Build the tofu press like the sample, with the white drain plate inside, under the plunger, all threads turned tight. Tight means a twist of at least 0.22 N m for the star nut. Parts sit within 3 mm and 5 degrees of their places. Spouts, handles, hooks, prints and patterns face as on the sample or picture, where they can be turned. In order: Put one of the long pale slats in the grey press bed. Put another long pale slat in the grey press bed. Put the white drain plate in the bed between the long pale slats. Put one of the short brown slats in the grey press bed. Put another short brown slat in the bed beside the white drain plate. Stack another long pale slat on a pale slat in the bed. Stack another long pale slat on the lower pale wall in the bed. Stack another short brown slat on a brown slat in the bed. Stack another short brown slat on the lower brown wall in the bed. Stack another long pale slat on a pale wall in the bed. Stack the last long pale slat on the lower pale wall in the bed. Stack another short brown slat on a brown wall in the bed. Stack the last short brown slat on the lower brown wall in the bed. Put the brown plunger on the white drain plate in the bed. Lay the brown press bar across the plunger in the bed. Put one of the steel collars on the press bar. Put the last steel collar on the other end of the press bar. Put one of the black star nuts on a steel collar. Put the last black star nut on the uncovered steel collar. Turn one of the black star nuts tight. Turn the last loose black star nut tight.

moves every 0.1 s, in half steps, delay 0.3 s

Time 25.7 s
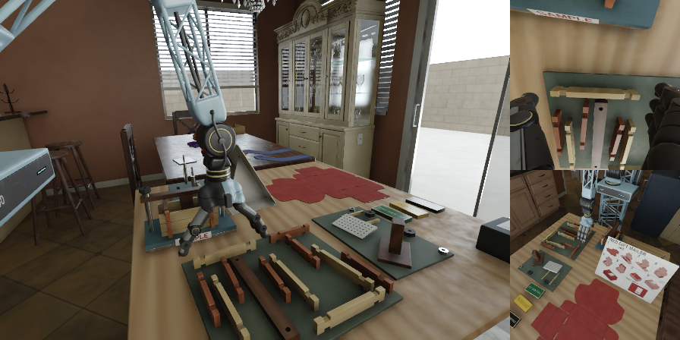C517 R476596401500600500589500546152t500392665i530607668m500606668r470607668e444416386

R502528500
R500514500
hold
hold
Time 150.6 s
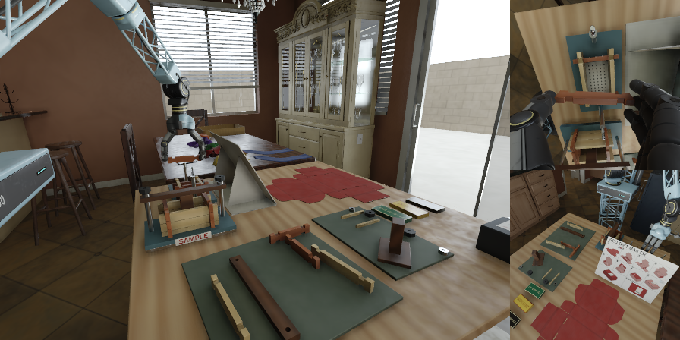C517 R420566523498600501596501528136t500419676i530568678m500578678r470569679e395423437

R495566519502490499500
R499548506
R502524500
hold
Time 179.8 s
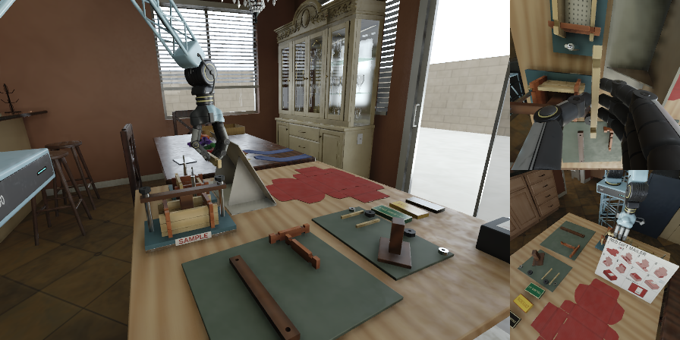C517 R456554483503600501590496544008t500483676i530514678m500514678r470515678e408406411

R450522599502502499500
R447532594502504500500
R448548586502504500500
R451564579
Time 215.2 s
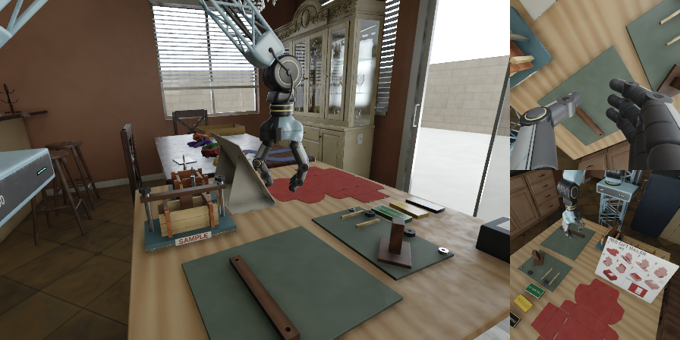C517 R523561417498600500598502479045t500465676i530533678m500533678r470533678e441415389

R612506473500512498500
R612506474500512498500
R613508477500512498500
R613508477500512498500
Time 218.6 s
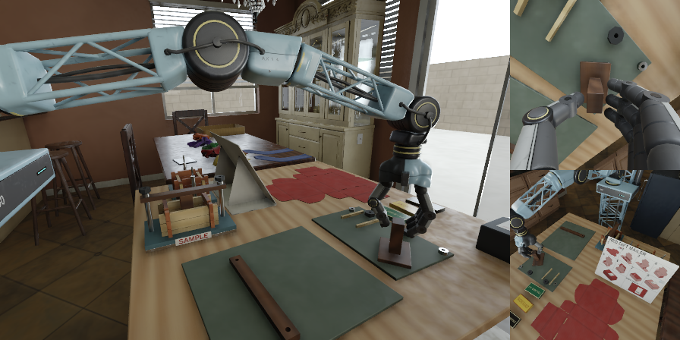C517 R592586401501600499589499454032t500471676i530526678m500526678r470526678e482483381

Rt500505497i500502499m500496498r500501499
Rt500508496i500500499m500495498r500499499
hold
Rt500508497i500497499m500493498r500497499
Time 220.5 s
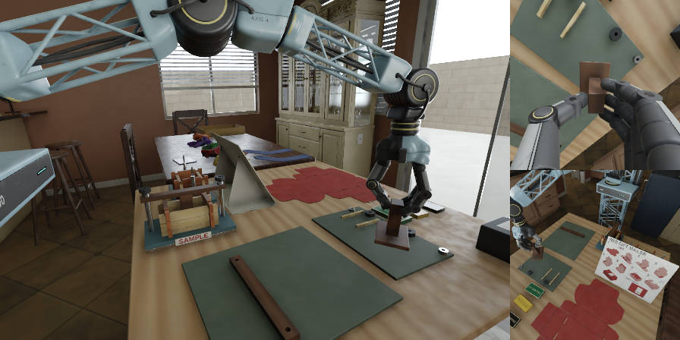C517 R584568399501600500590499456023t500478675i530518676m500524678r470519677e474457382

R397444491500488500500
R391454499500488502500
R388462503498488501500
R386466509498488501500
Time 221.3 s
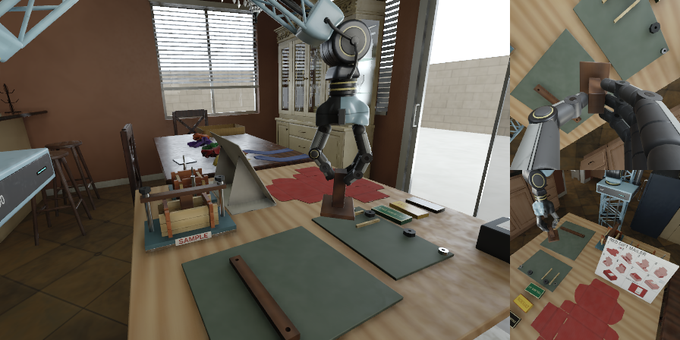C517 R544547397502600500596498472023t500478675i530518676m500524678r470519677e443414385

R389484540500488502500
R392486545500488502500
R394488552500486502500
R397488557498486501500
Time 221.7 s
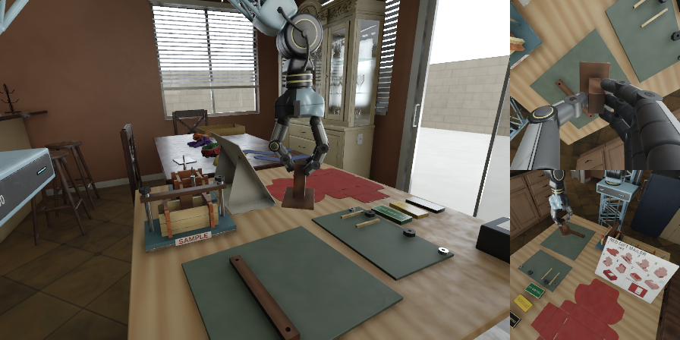C517 R524544402502600500598498479023t500478675i530518676m500524678r470519677e431405385

R401488564500488500500
R404488569500488500500
R408488572500488502500
R413488577500488502500
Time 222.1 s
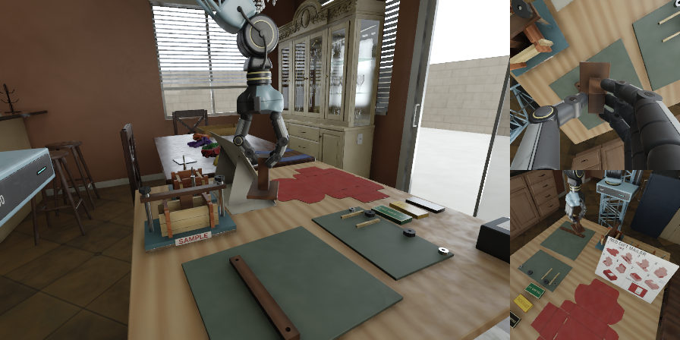C517 R499541414503600500599497490023t500478675i530518676m500524678r470519677e413395385

R415488582500488500500
R419490585500488500500
R422488588500486500500
R426488591501486502500
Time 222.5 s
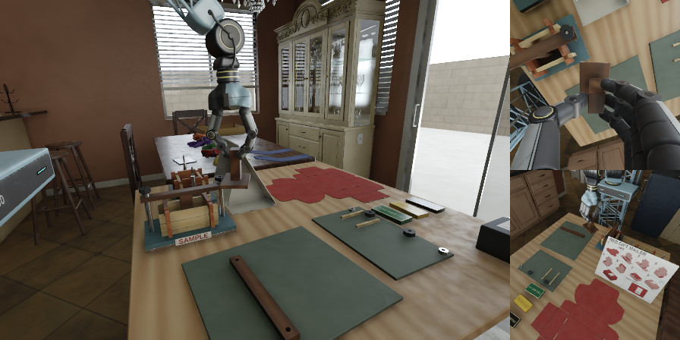C517 R481538429503600500600497498023t500478675i530518676m500524678r470519677e402391387

R429488594502488500500e468502527
R433488594500488500500
R432490596500488500500
R436490597502488500500
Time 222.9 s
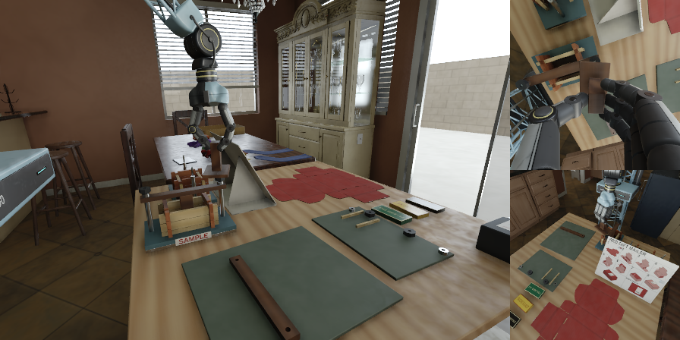C517 R467537445503600500600497507023t500478675i530518676m500524678r470519677e397390389

R440490598502488500500
R439492602502488500500
R439496602500488500500
R441498603500488500500m500490496r500498499
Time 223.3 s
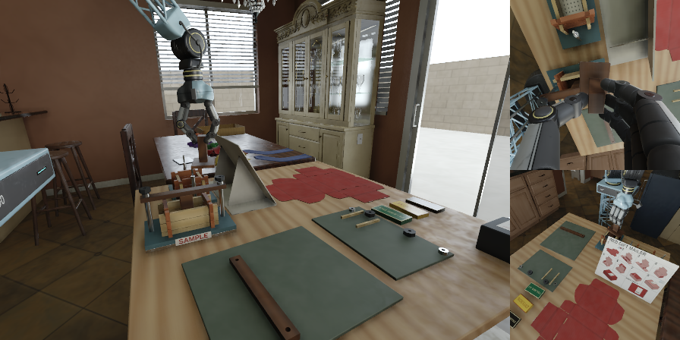C517 R453534464503600500599497515023t500478675i530518676m500524678r470519677e391392396

R444504601502486500500
R446514602502486499500
R446524600502488499500
R449538596502488500500
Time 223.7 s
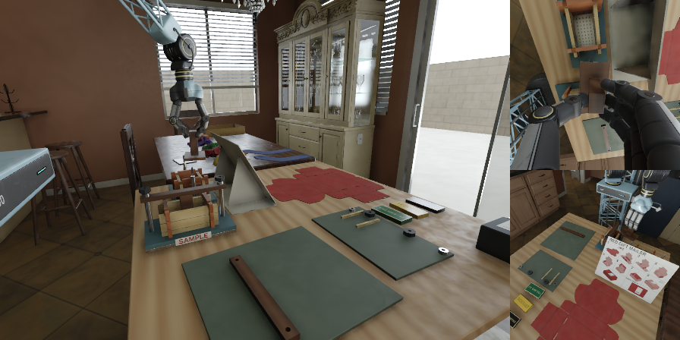C517 R439534488503600500597497524023t500477675i530518676m500524678r470518677e388397408

R455554590502488500500
R463568573502488500500
R473578551502488499500
R487574528502492499500
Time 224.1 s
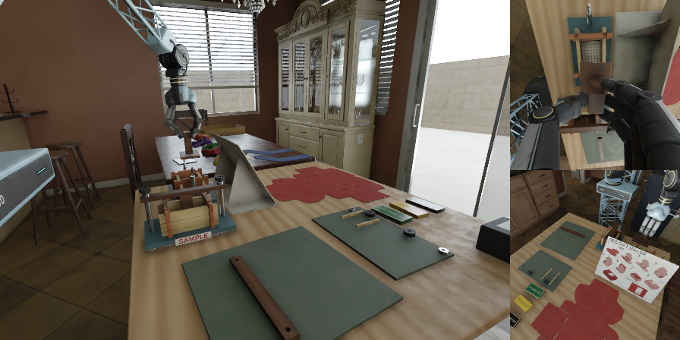C517 R428540508503600501594496533023t500477675i530518676m500524678r470518677e387406422

R496558509
R500534502
R500514498
hold
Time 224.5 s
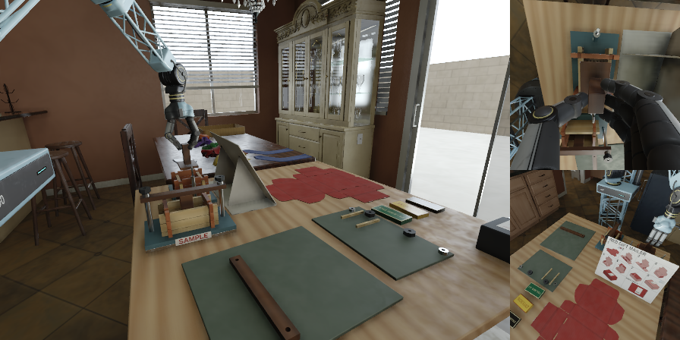C517 R423555518504600501592496539023t500477675i530518676m500524678r470518677e388415431

hold
hold
R500500498
R500504498500500502500
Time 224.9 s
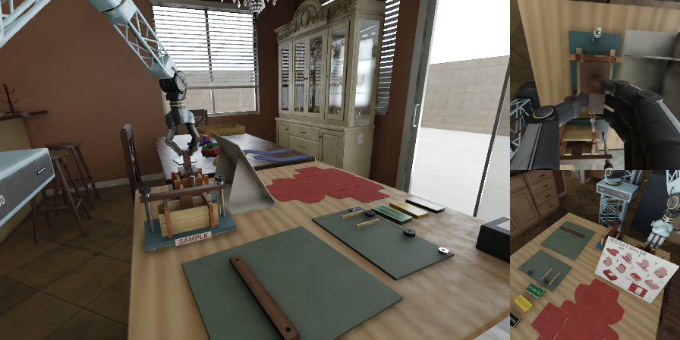C517 R423558518504600502592496539023t500477675i530518676m500524678r470518677e388415432

R502506500
R502506500501500502500
R502506500
R500508498
R500510498
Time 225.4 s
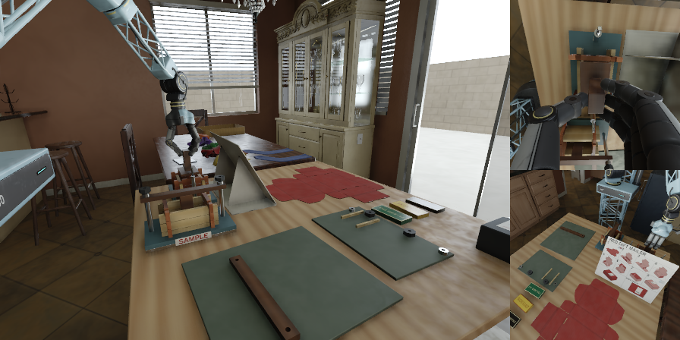C517 R424559518503600502592496539023t500477675i530518676m500524678r470518677e389416432

R500510498
R500508498
R500508500
R500510500
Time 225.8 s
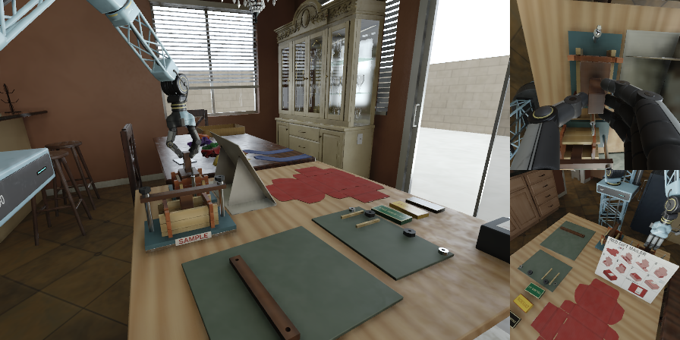C517 R424561518502600503592497539023t500477675i530518676m500524678r470518677e390417433

R500510500
R500510500
R500510500
R500510500
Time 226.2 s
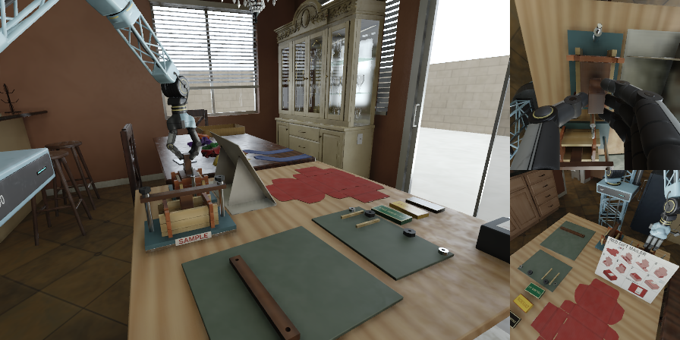C517 R424563518502600503592497539023t500477675i530518676m500524678r470518677e390418434

R500510498
R500510498
R500510498
R500510500
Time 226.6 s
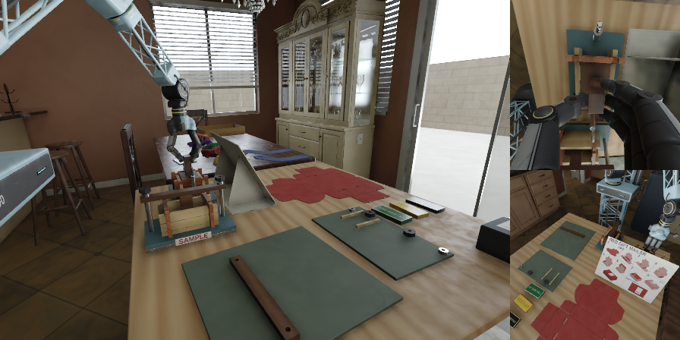C517 R424566518502600503592497539023t500477675i530518676m500524678r470518677e390419435

R500510500
R500510500
R500510500
R500510500
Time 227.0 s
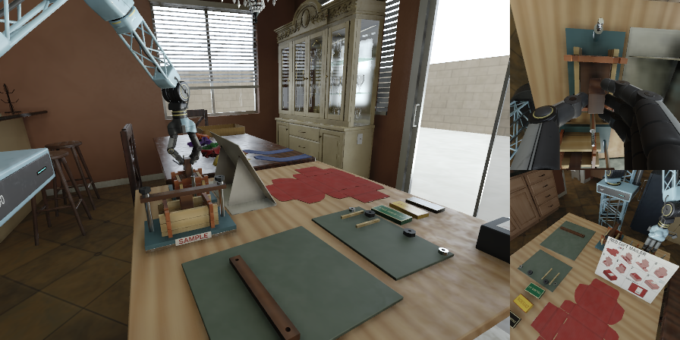C517 R424568518502600503592497539023t500477675i530518676m500524678r470518677e391420436

R500510500
R500510498
R500510498t500506499m500489497
R500510498
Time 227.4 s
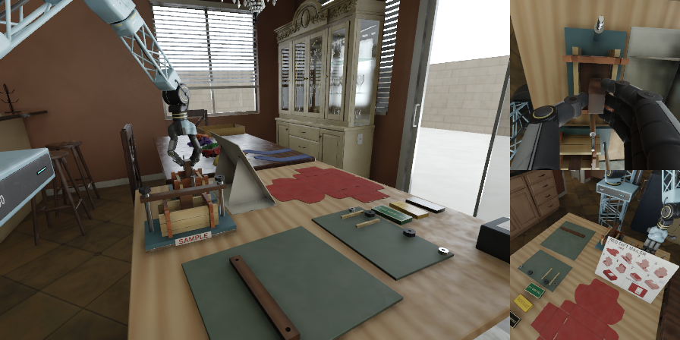C517 R424570518502600503592497539023t500477675i530518676m500524678r470518677e391422437

R500508500
R500508500
R500508500
R500510500
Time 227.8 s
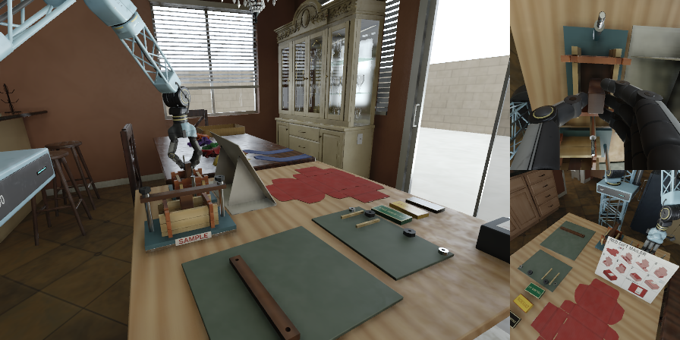C517 R424572518502600503592497539023t500477676i530518676m500524678r470518677e391422438

R500510500
R500510500
R500510500
R499510498
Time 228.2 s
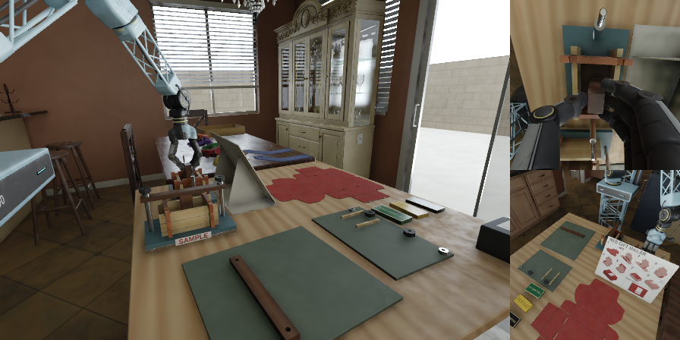C517 R424574518502600503592497539023t500477676i530518676m500523678r470518676e392424439

R499510498
R500510498
R500510500
R500510500
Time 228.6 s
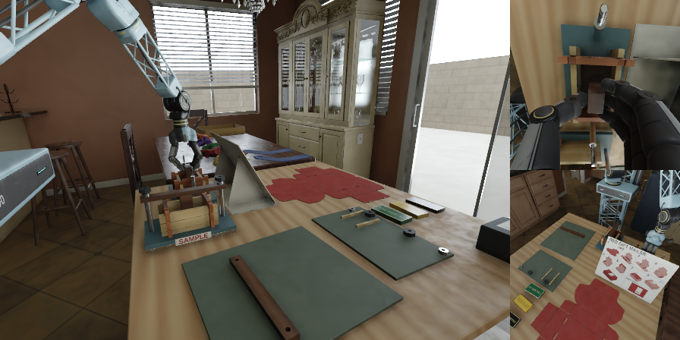C517 R424577518502600503592497539023t500477676i530518676m500523678r470518676e392425440

R500510500t500508498i500499501r500500501
R500506500
R500504500
hold
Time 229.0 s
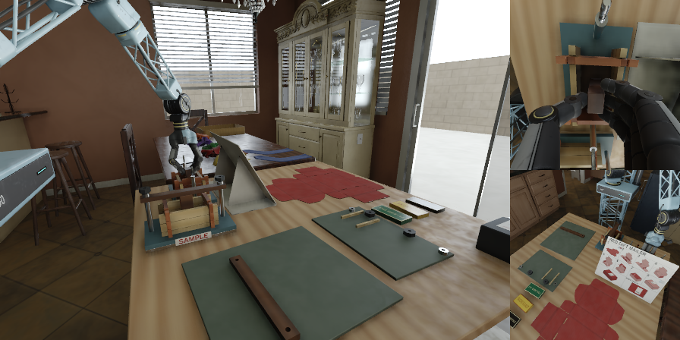C517 R424579518502600503592497539023t500477676i530518676m500523678r470518676e392426441

R500498500
hold
hold
Rt500508497i500498499m500487496r500498499
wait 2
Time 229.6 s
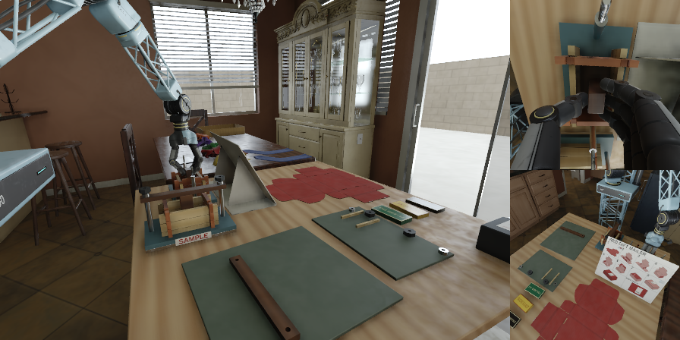C517 R424580518502600503592497539023t500478676i530515676m500524678r470518677e392426441

R500500498t500507498m500488497
R500502498t500503499m500495499r500499500
Rt500499500i500501500m500499500r500501500
R500500500m500501500
R500498500t500499500i500502500r500502500
R500494500t500499500i500502500m500501499r500502500
R500478498t500498500i500503500m500502499r500503500
R501456496t500493500i500508501m500505500r500507501
R504430491t500491500i500512501m500509500r500510501
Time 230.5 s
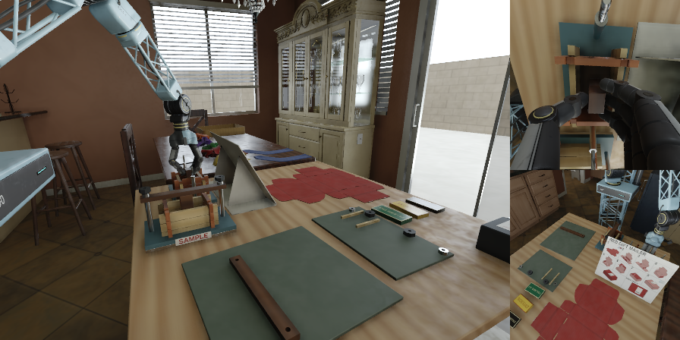C517 R424579518502600503592497539027t500476676i530517676m500526679r470519677e392426441

R509416480t500491500i500513501r500511501
R520410462498498501500i500509501m500505500
R530416439498498501500m500501500
R540432421m500498500
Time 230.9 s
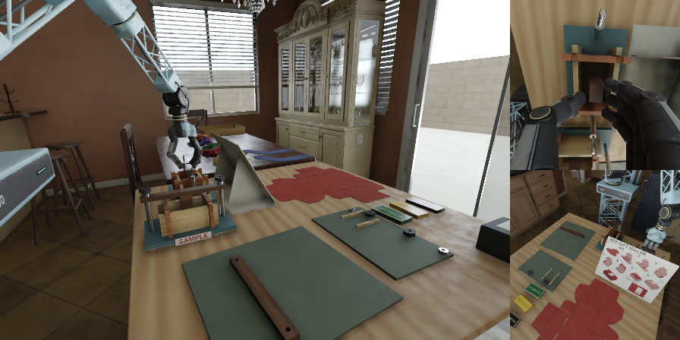C517 R425567516503600503592496539041t500469676i530527677m500533678r470528678e391419434

R544450408i500501500
R548468401498498501500
R551480397
R551492397
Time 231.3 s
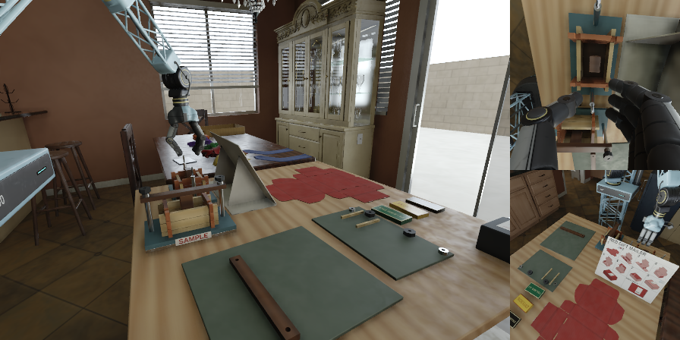C517 R432553501502600503592497540045t500466676i530532678m500533678r470532678e393407420

R551500397
R551506397
R551510397498498501500
R551514397
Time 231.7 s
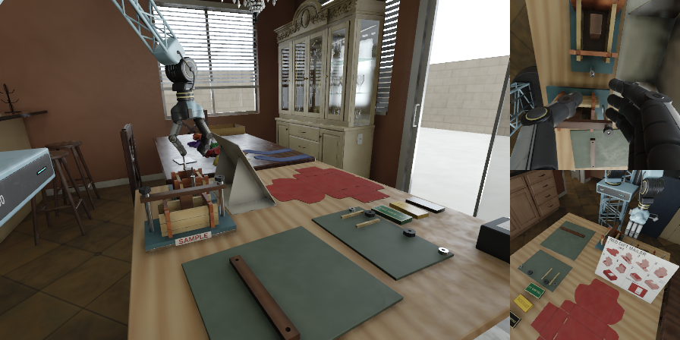C517 R441550483502600503591497541044t500466676i530532678m500533678r470532678e396401411

R551518397
R551518397498498500500
R550518399
R550520399
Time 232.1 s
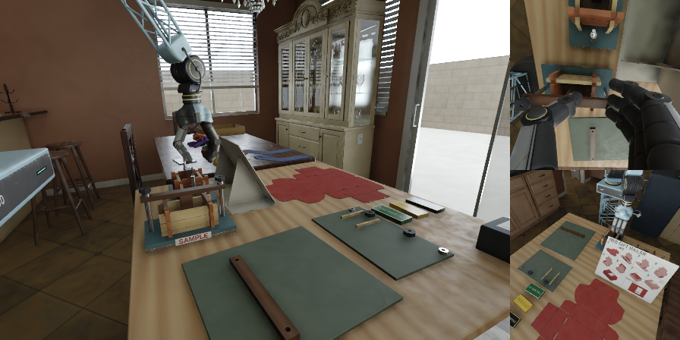C517 R452553459501600502591498542044t500466676i530532678m500533678r470532678e402397399

R551520397
R549520397498498500500
R550518399498498500500
R550520399
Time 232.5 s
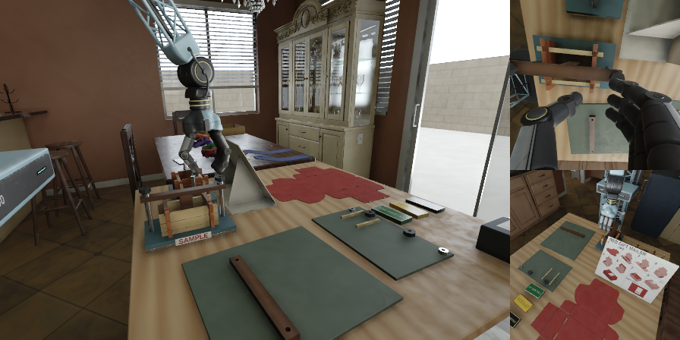C517 R463557439501600502590499543044t500466676i530532678m500533678r470532678e409395391

R551520397
R549524397498498501500
R548528401
R549534403
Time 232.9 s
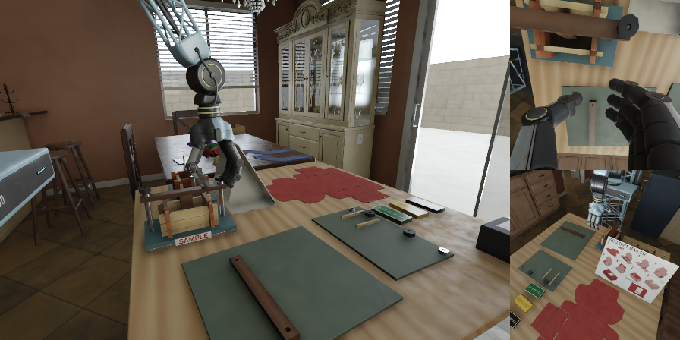C517 R473561418501600501590499544044t500466676i530532678m500533678r470532678e416396383

R549540403
R546548406
R545556412498498500500
R539568419
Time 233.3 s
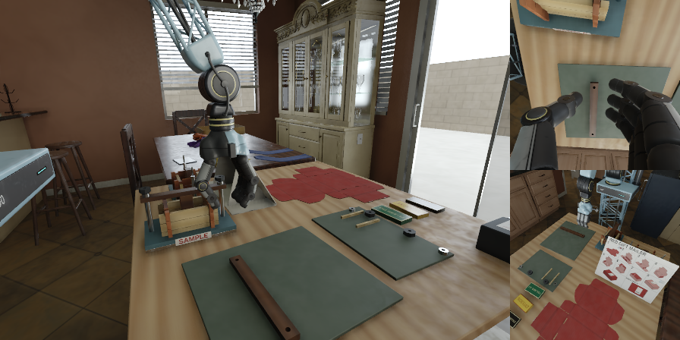C517 R482567400500600501589500545044t500466676i530532678m500533678r470532678e424398377

R534580430
R525586449
R517580467
R508564485
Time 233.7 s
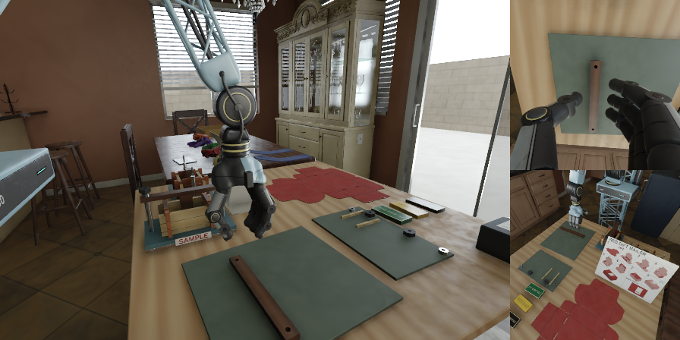C517 R491582381500600500589500545044t500466676i530532678m500533678r470532678e442408369

R501546494
R500524500498498500500
hold
hold
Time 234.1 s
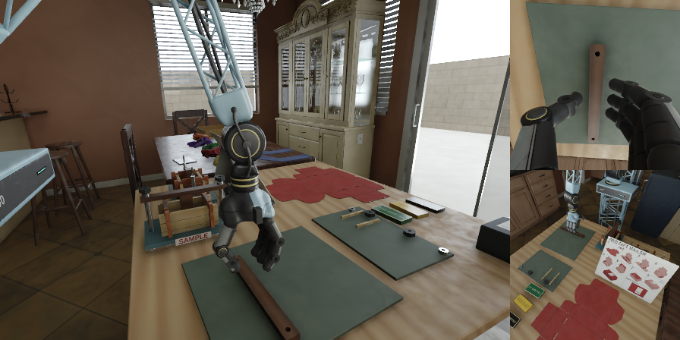C517 R494596376500600500589500545044t500466676i530532678m500533678r470532678e452418368

hold
R500510500502500499500
R499522504
R500528502
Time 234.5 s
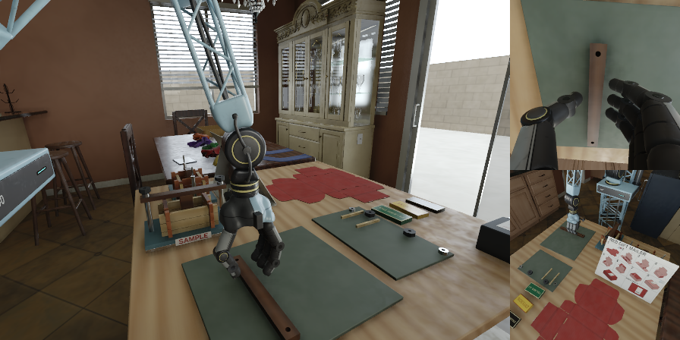C517 R494596376500600499589501546044t500466676i530532678m500533678r470532678e453419369

R500526502500502500500
R500522500
R500518500
R500510500
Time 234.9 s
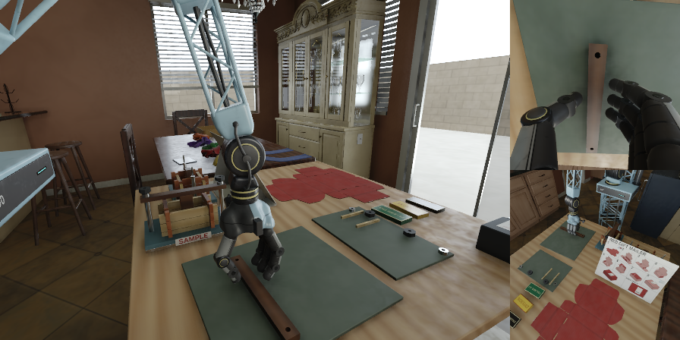C517 R493601377500600500589500546044t500466676i530532678m500533678r470532678e456422369

hold
hold
hold
hold
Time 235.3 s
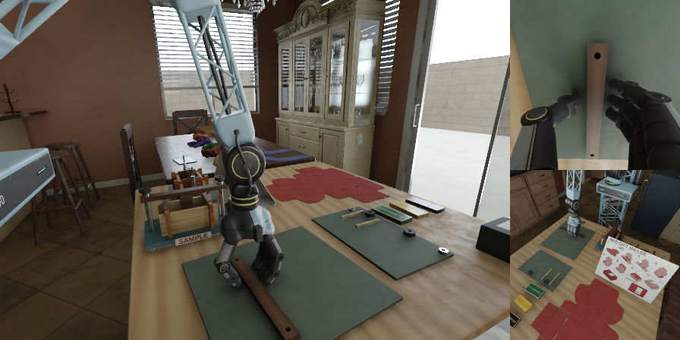C517 R493604377500600500589500545044t500466676i530532678m500533678r470532678e458424369

hold
R500502502
hold
Rt500499500
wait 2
Rt500504500i500497500m500496500r500496500
Rt500507500i500493500m500493500r500493500
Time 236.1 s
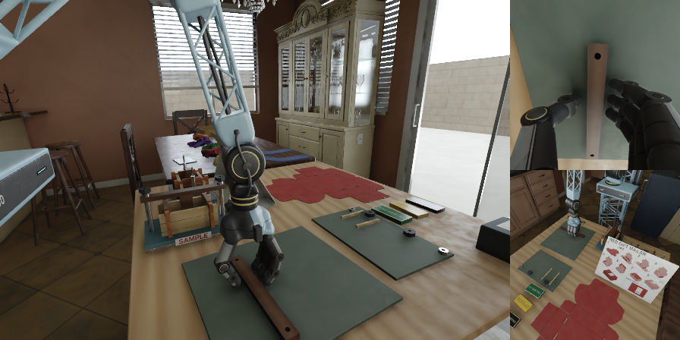C517 R493604377500600500589500545044t500466676i530532678m500533678r470532678e458424370

Rt500511500i500490500m500490500r500489500
Rt500512500i500489500m500489500r500489500
Rt500502500i500499500m500499500r500499500
Rt500505498i500499499m500499499r500498499
Rt500509496i500498498m500497498r500496497
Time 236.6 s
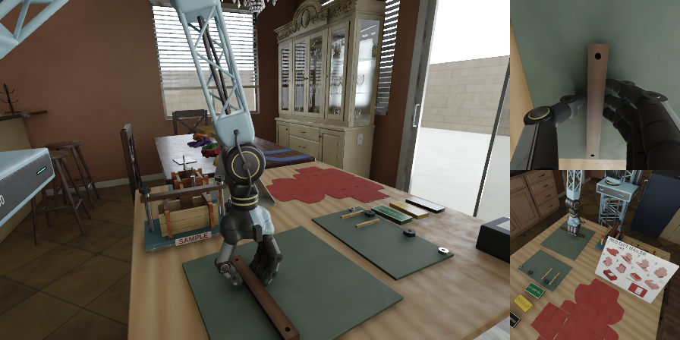C517 R493604377500600500589500545028t500473676i530524678m500524678r470524679e458424370

Ri500496499r500495498
Rt500509497i500495499m500495499r500494498
hold
hold
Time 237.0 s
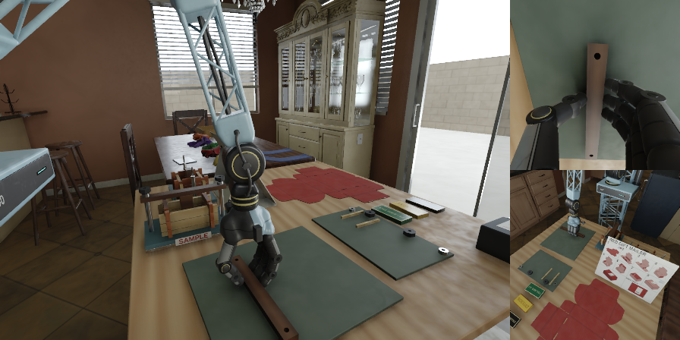C517 R493604377500600500589500545026t500474675i530524677m500524678r470523678e458424370

R500484500
R500464502
R497438505
R492420515
R484406531
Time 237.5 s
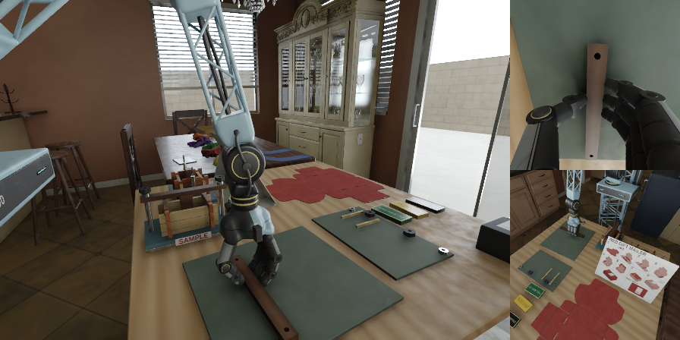C517 R493602377500600500589500545026t500474675i530524678m500523678r470523678e456422369

R472404547500500500500
R460412562
R451424572500502500500
R441438580
